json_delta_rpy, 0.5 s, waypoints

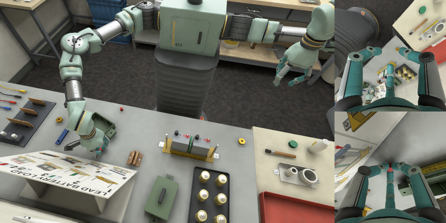R 606 -288 21, 0 0 -100, -97 -26 0, 9, tips 0 -12 146, 10 6 146, -12 7 146. L 286 388 300, 0 0 -100, 26 96 0, 46, tips 0 31 146, 26 -15 146, -27 -16 146. Base. Camera 859 58 776, -56 -11 -82, -22 98 2

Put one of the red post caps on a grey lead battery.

{"right": {"position": {"x": -5.1, "y": 20.3, "z": 91.9}, "rotation": {"roll": 0.0, "pitch": 0.0, "yaw": -0.5}, "grip": 0.00, "thumb": {"thumb_x": 0.0, "thumb_y": 12.2, "thumb_z": -6.2}, "index": {"index_x": -14.9, "index_y": -8.1, "index_z": -8.9}, "middle": {"middle_x": 15.9, "middle_y": -8.5, "middle_z": -9.6}}, "left": {"position": {"x": -0.1, "y": -0.1, "z": 0.1}, "thumb": {"thumb_x": 0.0, "thumb_y": 0.1, "thumb_z": 0.0}, "index": {"index_x": 0.1, "index_y": 0.0, "index_z": -0.1}, "middle": {"middle_x": -0.2, "middle_y": 0.0, "middle_z": -0.1}}, "base": {"forward": 0.1, "left": -0.1, "turn_left": 0.0}}
